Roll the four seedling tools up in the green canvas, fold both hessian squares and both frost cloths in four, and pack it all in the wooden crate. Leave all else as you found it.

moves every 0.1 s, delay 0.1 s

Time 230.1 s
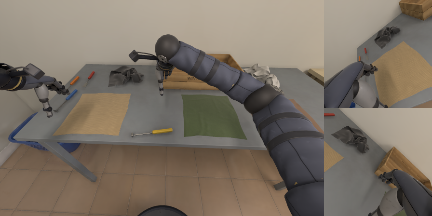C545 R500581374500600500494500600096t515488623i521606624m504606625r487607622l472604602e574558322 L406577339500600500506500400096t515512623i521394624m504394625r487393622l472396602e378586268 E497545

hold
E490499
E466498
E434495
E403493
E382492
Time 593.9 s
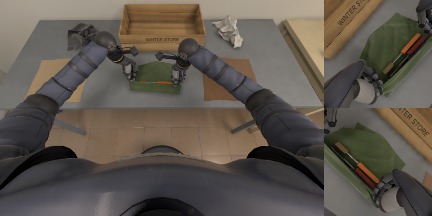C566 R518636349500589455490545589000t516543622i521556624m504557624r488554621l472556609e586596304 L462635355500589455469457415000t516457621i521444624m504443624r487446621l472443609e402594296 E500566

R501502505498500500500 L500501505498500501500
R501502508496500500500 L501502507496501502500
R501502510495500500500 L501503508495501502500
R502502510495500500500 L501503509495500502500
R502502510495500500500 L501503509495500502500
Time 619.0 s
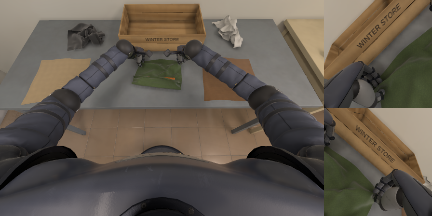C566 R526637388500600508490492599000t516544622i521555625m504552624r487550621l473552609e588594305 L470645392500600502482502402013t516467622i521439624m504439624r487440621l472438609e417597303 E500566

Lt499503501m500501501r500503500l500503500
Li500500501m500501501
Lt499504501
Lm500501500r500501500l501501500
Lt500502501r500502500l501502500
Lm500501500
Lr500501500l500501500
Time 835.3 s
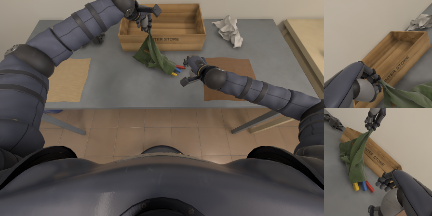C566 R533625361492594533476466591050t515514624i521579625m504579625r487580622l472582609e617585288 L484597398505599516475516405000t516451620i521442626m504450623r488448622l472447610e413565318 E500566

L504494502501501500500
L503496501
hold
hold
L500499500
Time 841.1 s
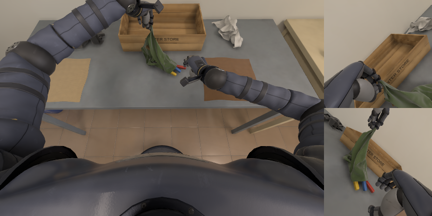C566 R533625361492594533477466591050t515514624i521580625m504579625r487580622l472582609e616585288 L485596398505599516473517405000t516451620i521442626m504450623r488448622l472447610e413565318 E500566

R493500501500505500500t500498500i500501500m500502500r500502500l500501500 L492510494500503500500
R493500502500505500500i500501500 L493511493500504500500
R493500502500505500500t500498500i500502500l501501500 L493511493500504500500
R493500501500505500500m500501500r500501500 L493512493500503500500
R493500501500505500500m500501500r500502500l500502500 L494511493500503500500
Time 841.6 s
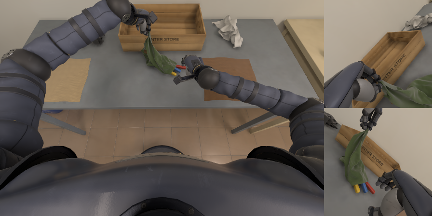C566 R529625362495594534486466593054t515512624i521582625m504581625r487582622l472584609e610589291 L482602395506599516468517407000t516451620i521442626m504450623r488448622l472447610e407569314 E500566

R493500501500505500500t500499500i500501500m500501500r500501500 L493511494500503500500
R493499502500505500500t500498500i500501500m500502500r500501500 L493512494500504500500
R493500502500505500500i500501500r500501500 L493512493500504500500
R493500501500505500500i500501500l500501500 L494511493500503500500
R494500501500505500500i500501500r500501500 L494510494500503500500
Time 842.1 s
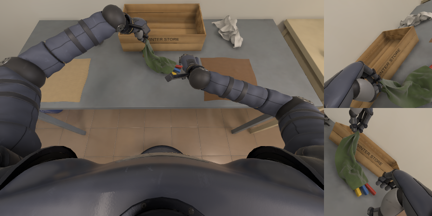C566 R526625363498594534495466594058t515510624i521583625m504584625r487584622l472586609e604593295 L478608391507599516462517409000t516451620i521442626m504450623r488448622l472447610e402571310 E500566

R494500501500504500500i500501500m500501500r500501500 L495509495500503500500
R496500501500503500500 L495507496
R497500501 L497505497500501500500
R499500500500501500500 L499502498
R500500500
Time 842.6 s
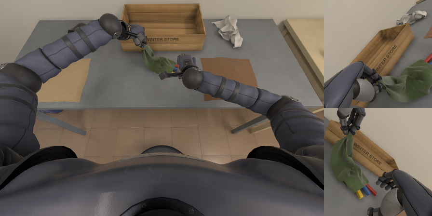C566 R523625363500594534500466594059t515510624i521584625m504584625r487585622l472587609e600595296 L476612389507598516458517411000t516451620i521442626m504450623r488448622l472447610e400573308 E500566

hold
hold
R490501504499501500500t500501500i500499500r500499500l500498500e490499509
R480503508496502500500t501506500i500497500m500499500r500496500l500496500
R472506512494503500500t500504500i500496500m500497500r500497500l500498500
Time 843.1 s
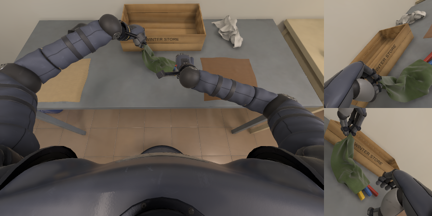C566 R520625365500594533502467594058t515510624i521583625m504584625r487584622l472585610e598595298 L476612389507598516458517411000t516451620i521442626m504450623r488448622l472447610e400573308 E500566

R468508515494504500500t500503500i500498500m500499500r500495500l500496500
R469509514494504500500t500506500i500496500m500497500
R473509512495504500500t500502500m500495500
R479510509497502500500
R485511506498501500500t500503500i500498500m500499500
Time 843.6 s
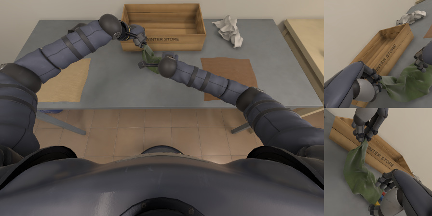C566 R504630371502598522508478597046t515517624i521578625m504579625r487578622l472580609e578597306 L476612389507598516458517411000t516451620i521442626m504450623r488448622l472447610e400573308 E500566

R490512505t500499500i500499500m500499500e489500503
R493513504t500499500
R494513503i500501500 L500500500
R495514503
R496513502
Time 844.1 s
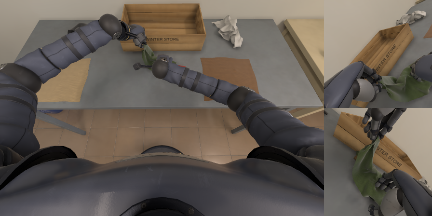C566 R499638374502598521509479597046t515516624i521577625m504578625r487578622l472580609e571599307 L476612389507598516458517411000t516451620i521442626m504450623r488448622l472447610e400573308 E500566

R497512501
R499509500
R500507500
hold
hold
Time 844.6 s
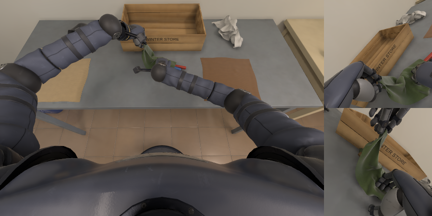C566 R498643374502598521509479597046t515516624i521577625m504577625r487578622l472580609e569600306 L476612389507598516458517411000t516451620i521442626m504450623r488448622l472447610e400573308 E500566

hold
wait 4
Rm500501501
hold
Rt500502500i500499500m500500501r500494500l500494500
Rt501509499i500495500m500498499
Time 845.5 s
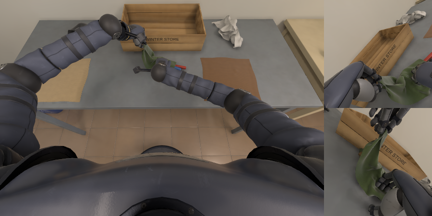C566 R498643374502598521509479597046t515516624i521577625m504578626r487578622l472580610e569600306 L476612389507598516458517411000t516451620i521442626m504450623r488448622l472447610e400573308 E500566

Rt501517497i500491499m500495499r500495500
R501501501t502522495i500488498m500493498r500497500l500497500
Rt501514497m500494499r500496500l500496500
Rt499489503i500504501m500500501r500501500l500501500
Rt498486504i500505502m500500501r500499500l501500500
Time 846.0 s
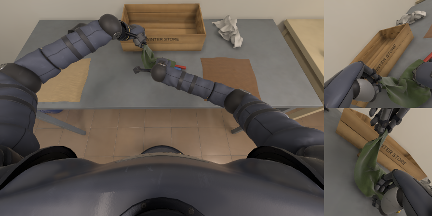C566 R498643374502598521509479597018t516535622i521566624m504570624r488570621l472572610e569600306 L476612389507598516458517411000t516451620i521442626m504450623r488448622l472447610e400573308 E500566

hold
R500501501t500500501i500498500m500497500r500498501l500497500
Rt500503500i500498500m500500501r500496500l500494500
Rt501511498i500495499m500498500r500496500
Rt501518495i500491498m500496499r500496500l500496500
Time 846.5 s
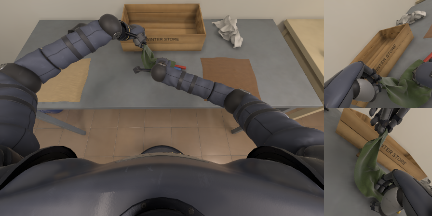C566 R498643375502598521509479597024t515529624i521567625m504569625r488566621l473568610e569600306 L476612389507598516458517411000t516451620i521442626m504450623r488448622l472447610e400573308 E500566

Rt500500501i500498500m500497500r500499500l500499500
Rt500496501m500499500r500498500l500497500
R500500501t500504499i500497500m500498500r500497500l500497500
Rt501516495i500491498m500495499l500497500
R500500500t501513496i500493498m500496499r500498500
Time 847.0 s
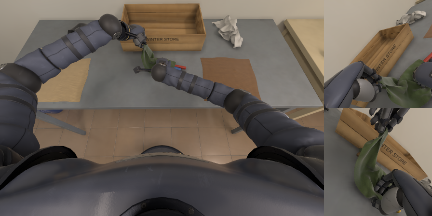C566 R499643375502598521509479597006t516541621i521560624m504564625r488562621l472564610e569600306 L476612389507598516458517411000t516451620i521442626m504450623r488448622l472447610e400573308 E500566

Rt501507498i500495499m500496499r500497500l500497500
Rt501505498i499496499
R500500500t501506498i499495499m500497500r500498500
Rt501509496i499493497m500497499r500498500l500498500
Rt501510496m500497499r500498500
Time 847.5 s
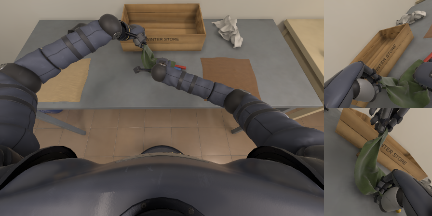C566 R499643375502598521509479597000t516545620i520558624m504559624r488559621l472561610e569600306 L476612389507598516458517411000t516451620i521442626m504450623r488448622l472447610e400573308 E500566

R500500501t501511496i500492498l500498500
Rm500498500
Ri500490497r500499500l500499500
R500500500t502511495m500497499r500498500l500498500
Ri499489496m500497499r500498500
R500501501r500498500
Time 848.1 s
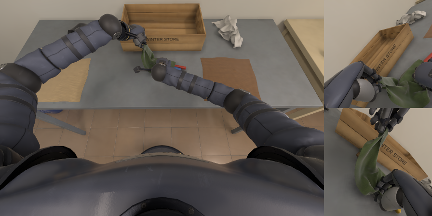C566 R499643375502598521509479597000t516546621i521558625m504557623r488556621l472558610e569600306 L476612389507598516458517411000t516451620i521442626m504450623r488448622l472447610e400573308 E500566

hold
Rt502512495
Rl500499500
hold
Rr500499500
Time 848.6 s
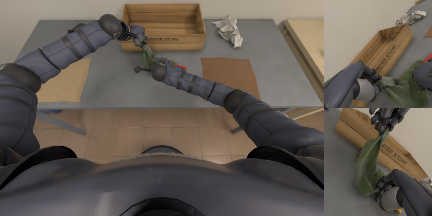C566 R499644376502598521509479597000t515547621i520558625m504556623r488554621l472556610e569600306 L476612389507598516458517411000t516451620i521442626m504450623r488448622l472447610e400573308 E500566

Rm500497499
hold
Ri500488496
hold
hold
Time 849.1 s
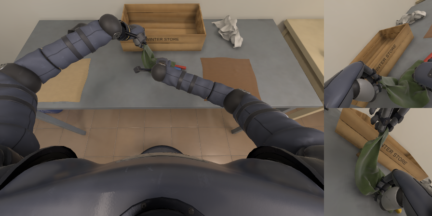C566 R499644376502598521509479597000t516546621i521558625m504556623r488554621l472556610e569600306 L476612389507598516458517411000t516451620i521442626m504450623r488448622l472447610e400573308 E500566

Rt502513495l500499500
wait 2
Rt502513494i499487496m501497499r500499500
hold
Rl500499500
Rt502514494m500496499r500499500
Ri499487495
hold
